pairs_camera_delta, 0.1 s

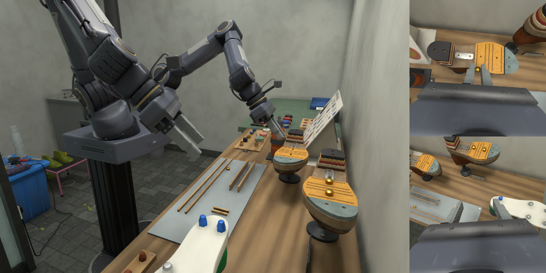R -19 16 510, 68 70 21, -5 33 -94, 70. L 251 -6 825, 57 82 0, -43 30 -85, 13. Base. Camera 1249, -2 -94 -33

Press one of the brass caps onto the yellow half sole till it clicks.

L: position x=+16 y=+5 z=-16 rotation rx=-0.1 ry=+0.1 rz=-0.3 grip=-13 | base forward=+0 left=+0 turn_left=+0.0
